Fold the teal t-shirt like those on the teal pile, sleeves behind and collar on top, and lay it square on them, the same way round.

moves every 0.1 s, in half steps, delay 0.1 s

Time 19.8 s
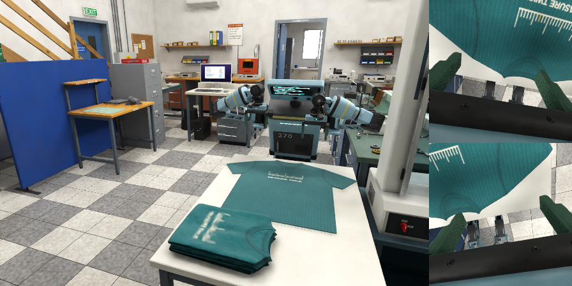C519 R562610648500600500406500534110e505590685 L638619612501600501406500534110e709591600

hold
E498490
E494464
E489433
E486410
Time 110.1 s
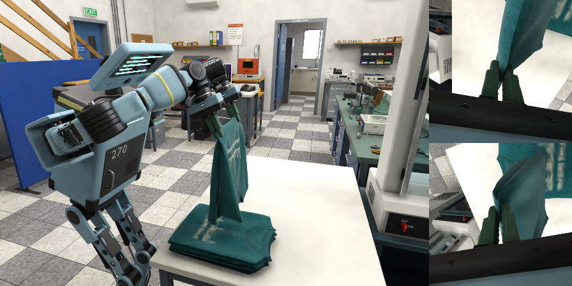C519 R503567461540591486415542531007e426542420 L521568510540591485415542531007e487536592

B495478500
B496480500
B496482500
B497485500
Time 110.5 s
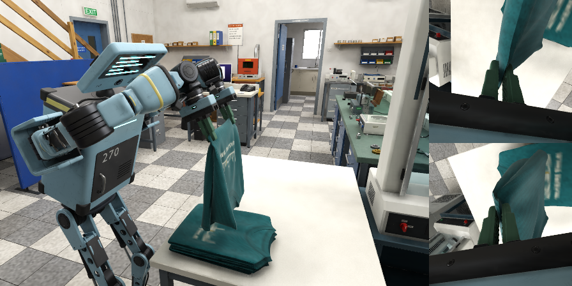C519 R497567452540591486415542531007e420542412 L515568502540591485415542531007e482536584

B497488500
B498491500
B499494500
B499496500
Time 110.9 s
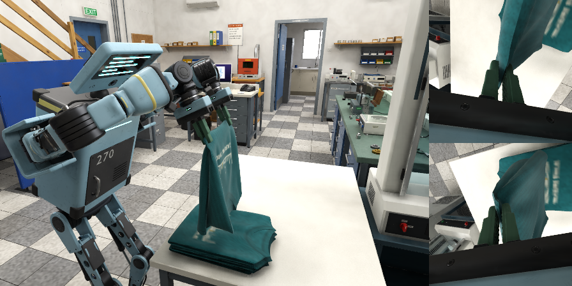C519 R494567448540591486415542531007e417542407 L512568497540591485415542531007e479536579

hold
hold
hold
hold
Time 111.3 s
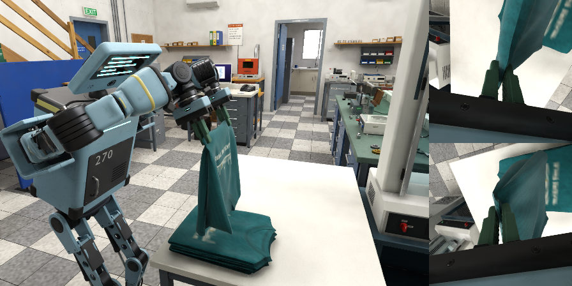C519 R493567447540591486415542531007e417542406 L512568496540591485415542531007e478536578

hold
hold
hold
hold
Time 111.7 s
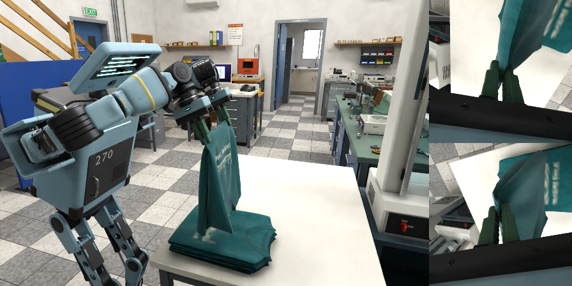C519 R494567447540591485415542531007e417542406 L512568496540591485415542531007e478536578

hold
hold
hold
R507500497499500498500 L507498497499500498500
R515500494499500496500 L514498492500500496500
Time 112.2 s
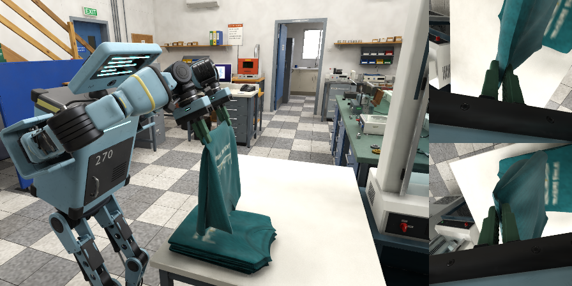C519 R494567447540591485415542531007e417542406 L512568496540591485415542531007e478536578

R521502492498500494500 L520500490500500496500
R524502489 L522500490498500494500
R525500488498502494500 L524500491498500494500
R526500490497500493500 L526500490498500494500
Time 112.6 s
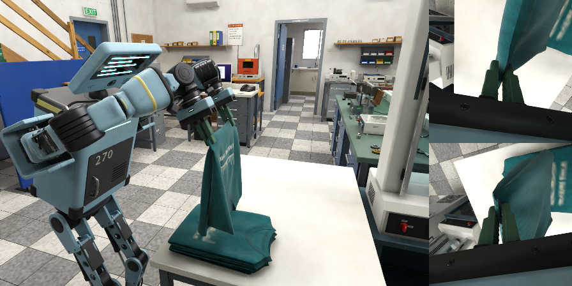C519 R498568445542589485416545530007e418543407 L515568494542589485416545531007e478537576

R528500489497500493500 L528500489498500494500
R529500487498500494500 L529500487497502493500
R531500486499500492500 L531500486497502493500
R533502485499500492500 L534502487497500493500
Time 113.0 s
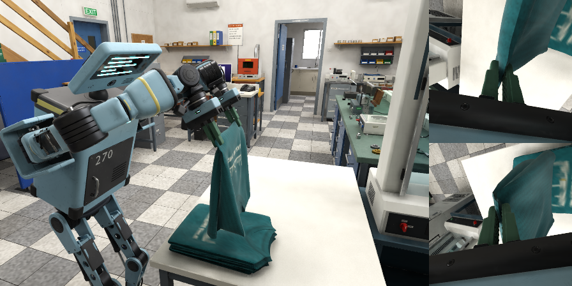C519 R504568443546587483418549530007e419544409 L521568492546587483418549530007e479538574

R535502485497500493500 L535500485496500491500
R535500485496502491500 L537500486496500491500
R537500484496502491500 L537500486496500491500e501500480
R539500483496500491500 L537500484498500490500e498500484
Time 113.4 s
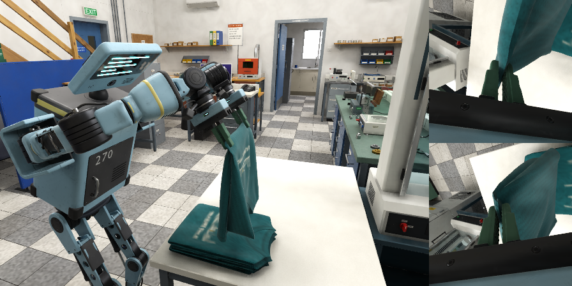C519 R511568440551584481421554529007e421545410 L529568489551584481421554529007e479540571

R539500483496500491500 L539500483496500491500e500504483
R539500483496500491500 L540502482496500491500
R540502482496500491500 L541502484496500491500
R540502482496500491500 L541500484496500491500
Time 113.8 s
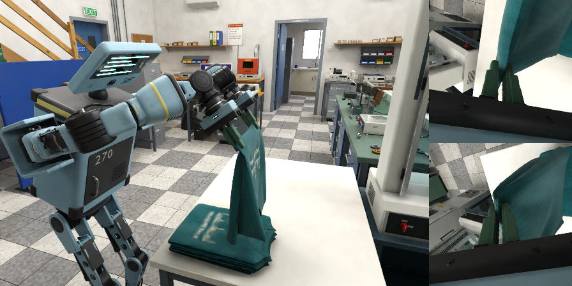C519 R520568436556580479425560528007e423546413 L538569485556580480425560527007e479541567

R540502482496500489500 L540502482496500491500
R540504482496500489500 L539504483498500488500
R539508485496500489500 L539506485496500489500
R539510485496500489500 L540508487496500489500
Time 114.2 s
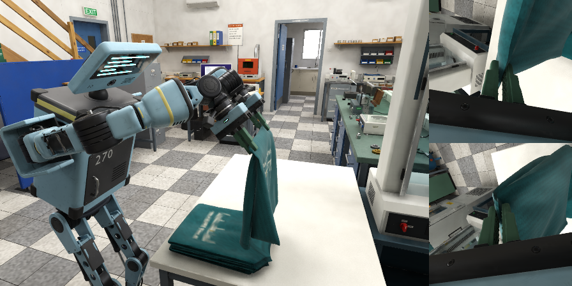C519 R529569432561576478429565526007e426548416 L546569482561576478429565526007e480543562

R539510485496500489500 L540510487496500489500
R537508486496500489500 L537510486496500489500
R536510486496500489500 L536512486496500489500
R532514488496500491500 L532514488498500488500
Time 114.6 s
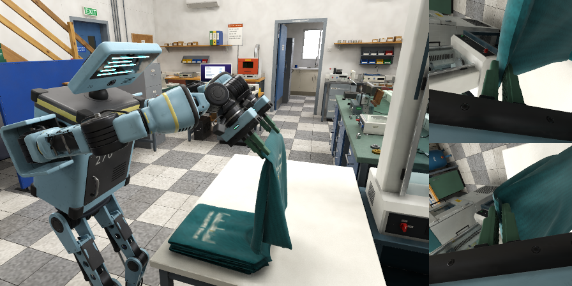C519 R537571429567570476434571524007e429551419 L555571479567570476434571524007e480547557

R526520490497502493500 L527520492497500493500
R521526492497500493500 L521528494498500494500
R517530494498500494500 L517528494498500494500e503512492
R514528492499500496500 L515528494e502510493
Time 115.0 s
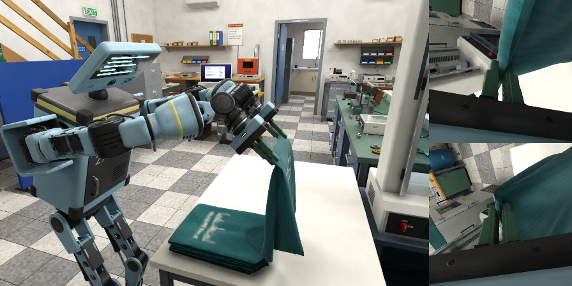C519 R543575427571566474438575522007e431554422 L561576476571566474438575522007e480551555

R507528497 L507526497
R502528499499500498500 L502528499499500498500
R498526501 L498526501
R496524501 L496524501
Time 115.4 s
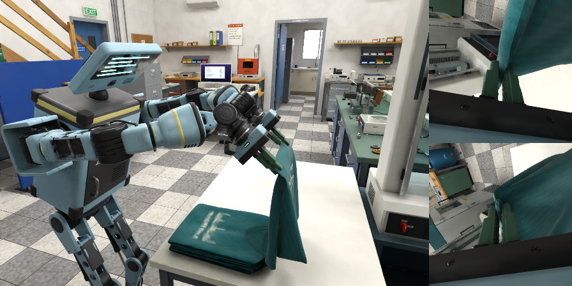C519 R545582427572564474440577522007e431558421 L563582476572564474439577522007e481553554

R496522501 L496520501
R498518501 L498518501
R500510500 L498512501
hold
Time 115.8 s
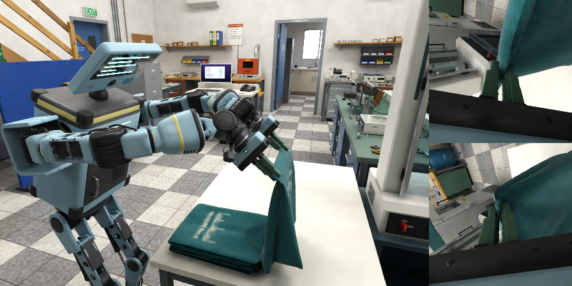C519 R544587427572564474440577522007e431560420 L562587476572564474440577522007e482555555

L501498502
hold
hold
hold
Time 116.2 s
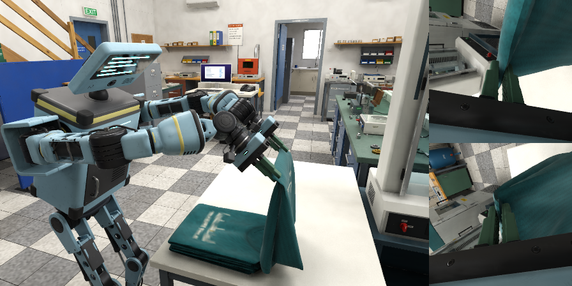C519 R544587427572564474440577522007e431560420 L562587476572564474440577522007e482556556

hold
hold
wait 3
R493506503 L493506503
R486512508 L486512508
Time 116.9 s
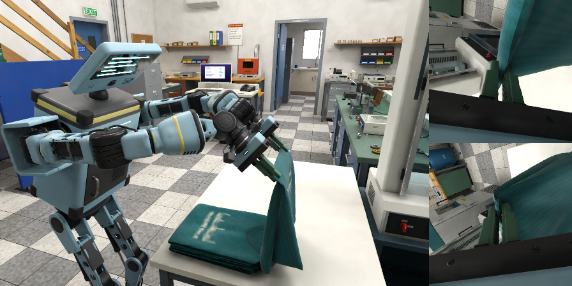C519 R544587427572564474440577522007e431560420 L562587476572564474440577522007e482556556

R479516508 L482516509
R478516509 L479516508
R475516507 L474516510
R472514511 L469514510
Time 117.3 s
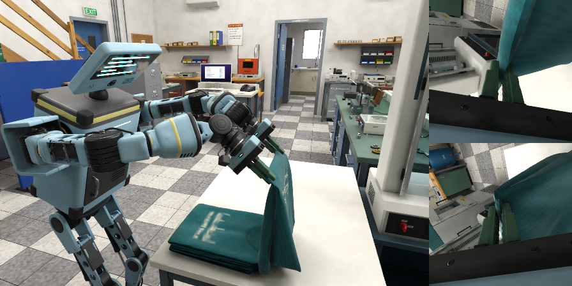C519 R540590428572564474440577522007e429561415 L559590478572564474440577522007e483556560

R466512513 L468512512e502492527
R464512514 L466512513
R463514514 L463512514
R463518514 L461518515
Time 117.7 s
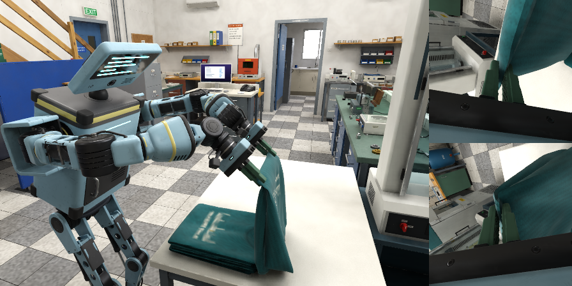C519 R534593431572564474440577522007e425561410 L552593480572564474440577522007e484555566

R461516515 L460516513
R459516516 L459516516
R461522515 L458522514
R463526514 L463528514
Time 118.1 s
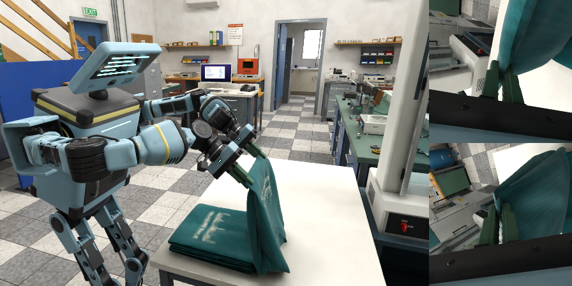C519 R525597434572564474440577522007e421563405 L543597483572564474440577522007e484555572

R462530512 L464532514e501504519
R463532514 L464530514e500502517
R463532514 L462530512
R463530514 L462532512
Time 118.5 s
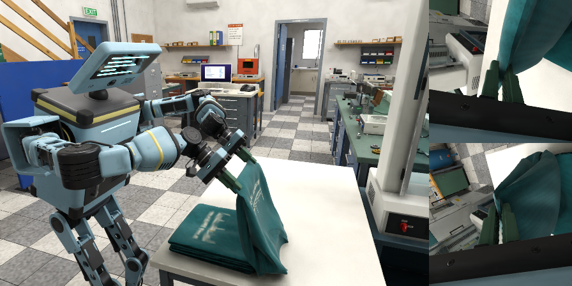C519 R517603437572564474440577522007e418565401 L535603486572564474440577522007e484557576

R463532514 L463532514
R464532514 L462532512
R464530514e492508490 L464532514
R466530511e493506492 L466530513
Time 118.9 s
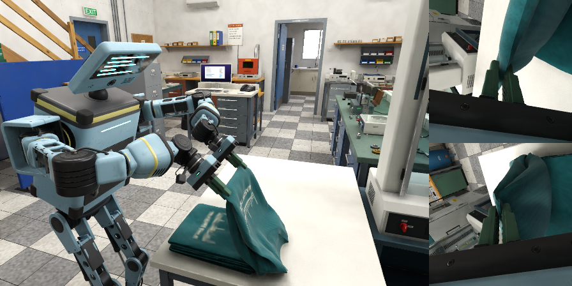C519 R508610440572564474439576522007e416569398 L526610489572564474440577522007e485560579

R468530512499500498500 L468530512
R470530511 L469530510
R472532511 L472534511499500498500
R476530509 L474530510e501510504
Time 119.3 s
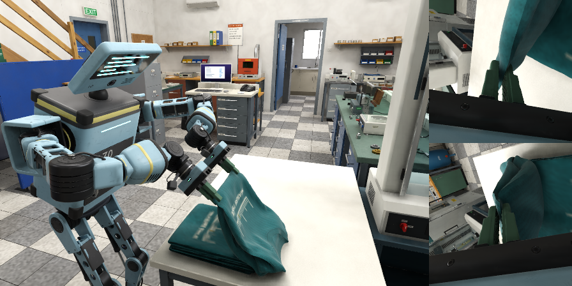C519 R501616443572564474440577522007e414571396 L519617492572564474440577522007e485563581

R476528509499500498500 L476528509
R477526507 L477524507
R479522508 L479524508
R481522507 L481522507
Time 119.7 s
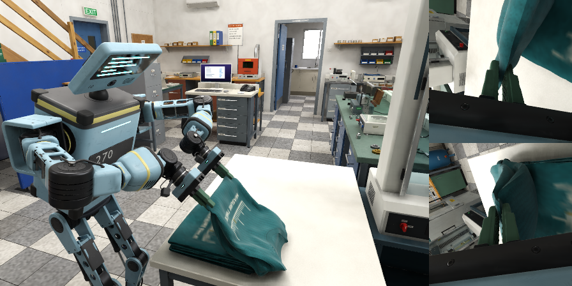C519 R496622445573563474441577522007e413575395 L514623494573563474440577521007e485566581

R483522506 L483520506499500498500
R485516506499500498500 L485516506
R491508504 L491508504
hold
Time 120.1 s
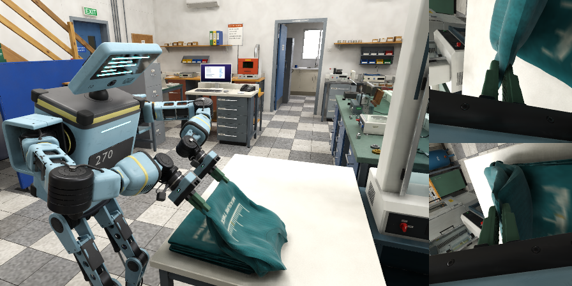C519 R492627446573563474441578522007e413578395 L510627495573563473441578521007e486569581

hold
hold
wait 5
R494506502 L494506502
R487514505 L489514504
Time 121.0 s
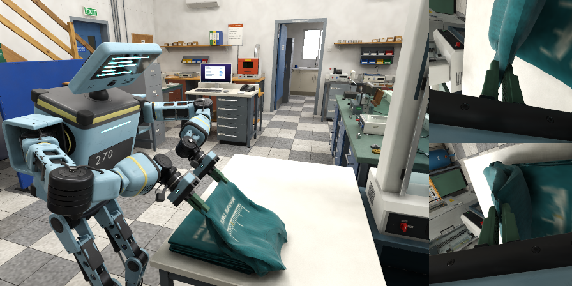C519 R492627446573563474441578522007e413578395 L510627495573563473441578521007e486569581

R481518507 L483520506499500498500
R481518507499500498500 L479520508
R479522506 L478522509
R476526509499500498500 L475524507
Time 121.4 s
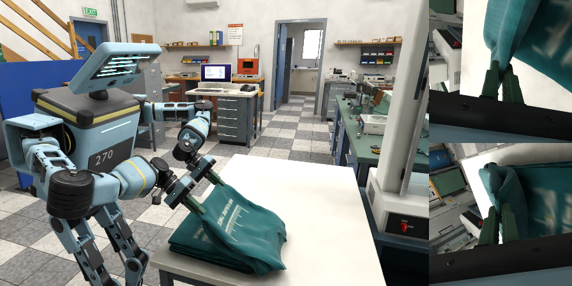C519 R488631448573562474441578521007e412580395 L506631497573562473441578521007e486571582

R474528510 L473526508499500498500e500514494
R472528511 L474528510
R470528511499500498500e499516503 L472530511499500498500
R470530511499500496500e502516506 L470532511499500498500
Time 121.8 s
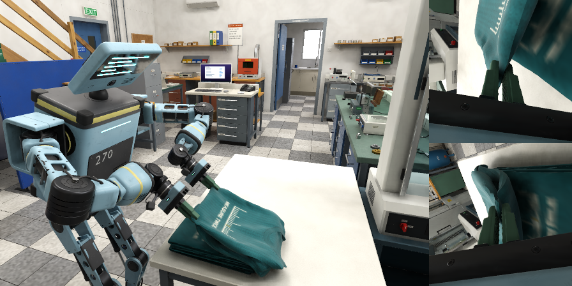C519 R482637450574562473442579521007e411584395 L500637499574562473442579521007e486575581

R470532511e505510507 L470530511499500496500
R471532513499500498500e521480516 L469530510
R473528513499500496500e538450526 L469530510500500496500
R474528510e546440536 L472530511
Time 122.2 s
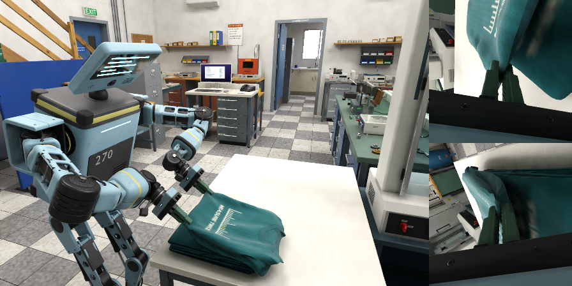C519 R476644452575560473444580521007e413585397 L494644501575560473443580520007e485580580

R474526510499502498500e544446541 L474528510499500498500
R474522510499502498500e540456545 L474524510
R476520509499500498500e534470545 L475522507499500498500
R478522509e530478540 L478522509499500498500
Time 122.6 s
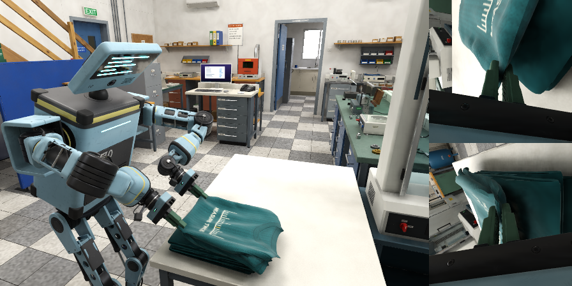C519 R470649454576558472445581520007e423573405 L488650503576559473445581520007e485586578

R481516507499500498500e525484538 L481516507499500496500
R483514506e520490531 L483514506
Re512494519 L491508504
R496502501
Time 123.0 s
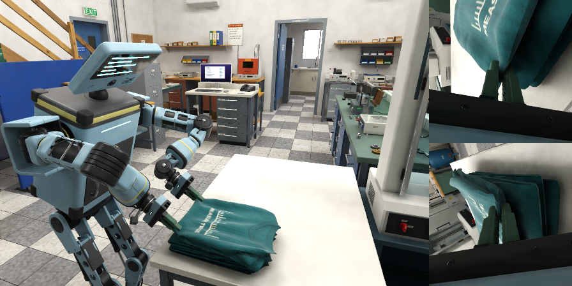C519 R466653456577558472446582520007e428570413 L484653505577557472446582520007e484590576

hold
hold
R506492498 L506492498
R513484495 L513484495501502502500
R517478494501498502500 L517478494
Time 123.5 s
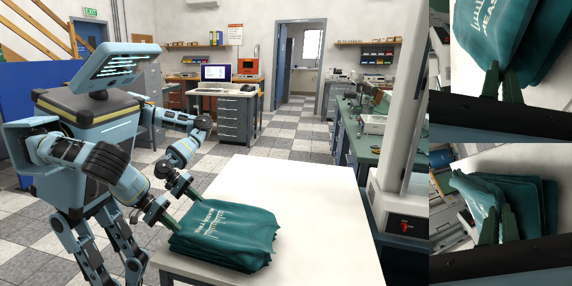C519 R466652455577558472446582520007e428569413 L484653505577557472446582520007e484590577

R519478495 L519478493499500503500
R521476492501500504500 L521476492499500503500
R522474491503500503500 L521474492501502504500
R522472491 L522472491501502504500
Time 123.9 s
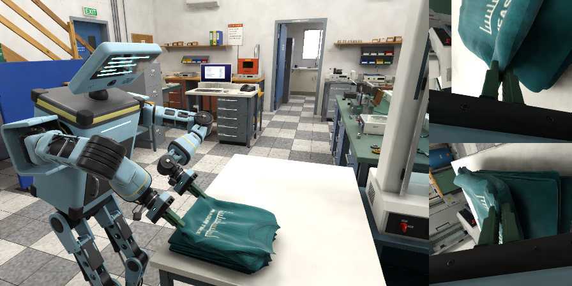C519 R470648454576559473444581520007e427563411 L488648503576559472444581520007e485586579

R522470491501498502500 L524470491e503468507
R525468493501498504500 L525468493501500502500
R527468492503500503500e483476483 L526466490500500504500
R528468489503500503500e480490476 L526468490500502506500
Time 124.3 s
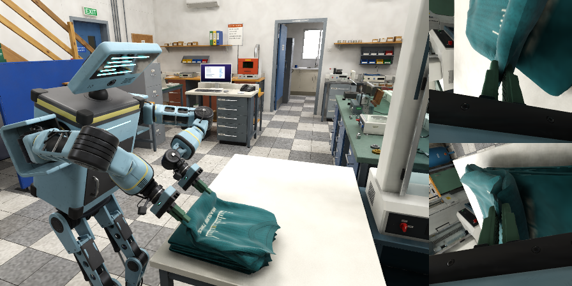C519 R475641452575561475442579521007e424556409 L493641501574561472443579521007e485579581

R529464487501500504500e478484476 L528464489501502504500
R530462489501498504500e482474487 L530462489501500504500
R531460490503498503500e485470495 L532460488500500504500
R532464488504500505500e485470495 L531464490500502506500
